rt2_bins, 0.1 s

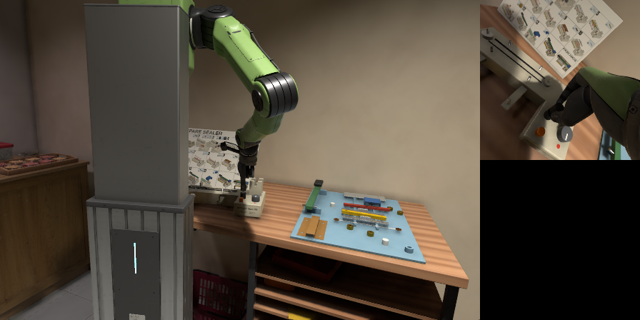R 198 -254 926, 0 -1 -100, 100 3 0, 8, tips 15 30 125, 15 61 126, 6 45 64, -10 42 58. Base. Camera -866 -333 1235, 98 9 -20, 10 -99 4

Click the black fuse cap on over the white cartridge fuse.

0 128 128 126 128 128 128 255 128 128 128 128 128 128 128 128 128 128 128 128 128 128 128
